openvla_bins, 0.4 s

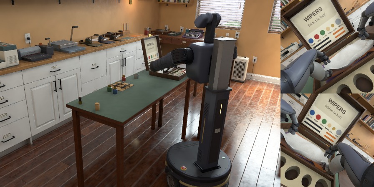R 335 -281 2564, -40 81 43, -81 -53 26, 24, tips 15 27 124, 24 66 125, 6 67 125, -10 40 66, -21 39 59. L 231 -223 2428, -25 73 64, 72 58 -38, 24, tips 15 -27 124, 23 -66 125, 7 -67 125, -10 -40 66, -22 -39 59. Base. Camera 1510, 3 -93 -37

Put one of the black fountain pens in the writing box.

131 124 125 128 128 128 66 128 128 128 128 128 128 128 128 128 128 128 128 128 128 128 130 125 126 128 128 128 64 128 128 128 128 127 128 128 128 128 128 128 128 128 128 128 128 128 128
